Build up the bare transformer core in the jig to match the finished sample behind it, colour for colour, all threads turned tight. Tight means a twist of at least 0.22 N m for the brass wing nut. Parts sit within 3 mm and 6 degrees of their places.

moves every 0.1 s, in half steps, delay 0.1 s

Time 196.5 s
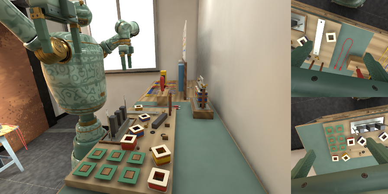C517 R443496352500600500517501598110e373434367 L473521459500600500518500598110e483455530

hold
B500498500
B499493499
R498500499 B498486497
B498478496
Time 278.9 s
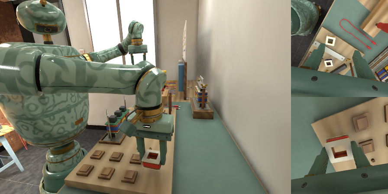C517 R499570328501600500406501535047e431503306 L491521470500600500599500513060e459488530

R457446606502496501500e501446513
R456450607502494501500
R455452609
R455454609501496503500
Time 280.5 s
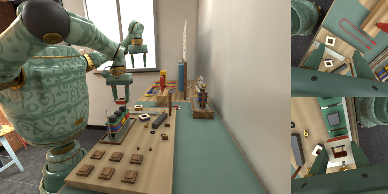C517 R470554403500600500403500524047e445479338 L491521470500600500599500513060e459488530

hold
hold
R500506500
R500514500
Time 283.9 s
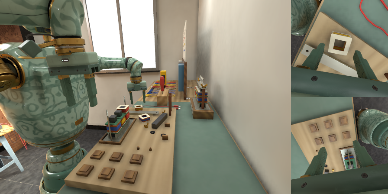C517 R456530331500600501403500524057e399481291 L485572449500600500599500512063e470514519

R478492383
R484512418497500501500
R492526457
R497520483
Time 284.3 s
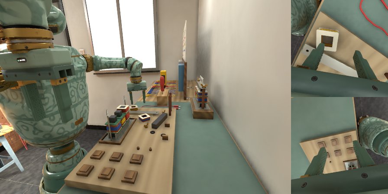C517 R452531310500600500403500524057e385488285 L485572449500600500599500512063e470515519

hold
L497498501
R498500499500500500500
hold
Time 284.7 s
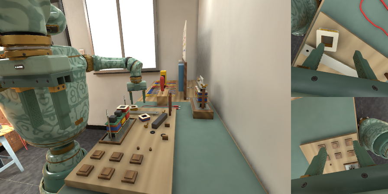C517 R452532309500600500403500524057e385490285 L485572449500600500599500512063e470514519

L497498501500498500500
L479492503500494500500
L461488505500490500500
R499498502 L462498504500490500500
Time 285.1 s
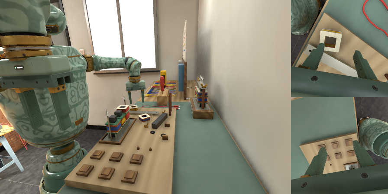C517 R452533309500600500403500524057e384490285 L482571449500600500599500515063e470514520

L473508501499492502500
L486510500
hold
hold
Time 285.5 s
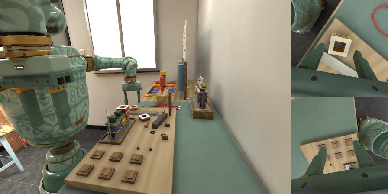C517 R452533309500600500403500524057e385490285 L477572449500600500598500520063e469514521

hold
hold
L500516500
L500532500501500498500
L500536500
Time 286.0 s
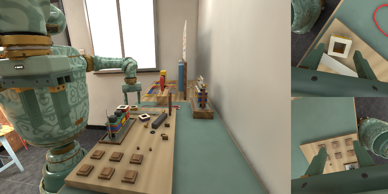C517 R452533309500600500403500524057e385490285 L477576449500600500598500520063e469516521

L500530500
L498520499
L497512501
L500506500
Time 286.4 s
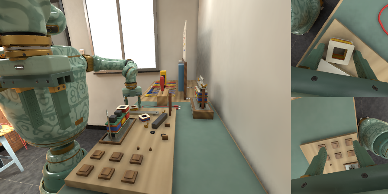C517 R452533309500600500403500524057e385490285 L477581449500600500598500520063e469518521

hold
hold
L499498502500500500479
hold
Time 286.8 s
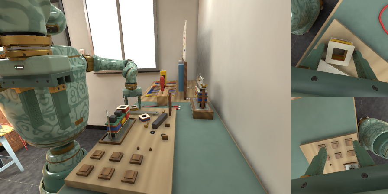C517 R452533309500600500403500524057e385490285 L478581449500600500598500520061e469519520

hold
hold
L498500499500500500495
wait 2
L498482499
L498462499
L498436499
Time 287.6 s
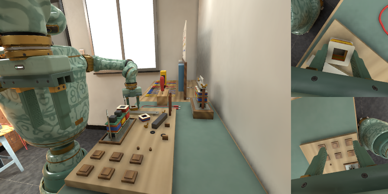C517 R452533309500600500403500524057e385490285 L477580449500600500598500520047e469518521

L498414496500502500500
L495398475500506500500
L490392450502510501500
L484402422502516501500
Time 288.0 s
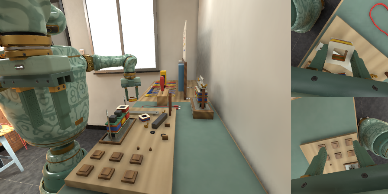C517 R452532309500600500403500524057e385490285 L477560445500600500599500517047e473504516

R498500499 L479420400500522500500
L477442385500526500500
L474462378500526500500
L473482373498526499500
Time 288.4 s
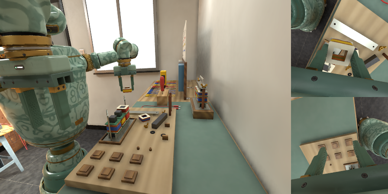C517 R452533309500600500403500524057e385490285 L473545423500600501600500500047e480492491

L474500371498528499500e510506371
L476524379497526501500e503532378
L478542395497522501500e497544395
L486550434498514499500e497546436
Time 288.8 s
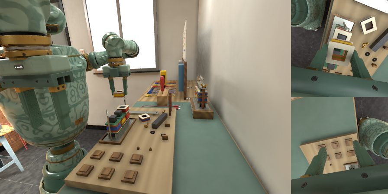C517 R452533309500600500403500524057e384490285 L468546400500600501599500483047e481494470

L494546472497506498500
L499528494
L500510500
hold
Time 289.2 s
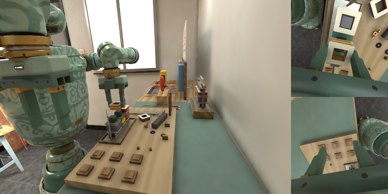C517 R452533309500600500403500524057e384490285 L466555391500600500597500476047e480502461

hold
L503506502502500501500
L505514503501500503500
L503518502501500503500
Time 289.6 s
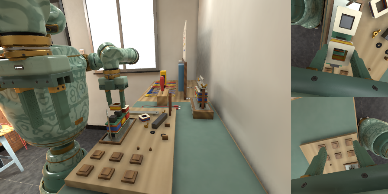C517 R452533309500600500403500524057e384490285 L466556390500600501597500476047e481504461

L499520502
L497524501
L500528500
L500524500
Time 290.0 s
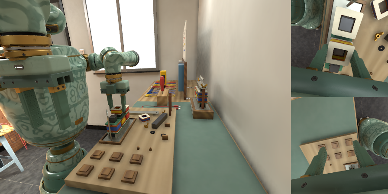C517 R451533309500600500403500524057e384490285 L466560391499600501597501476047e481506461

L500514500
L500506500
hold
hold
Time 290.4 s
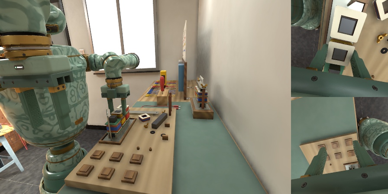C517 R451533309500600500403500524057e384490285 L466564391499600501597501476047e481509461

hold
L500498500500500500500
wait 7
L500500500500500500510
hold
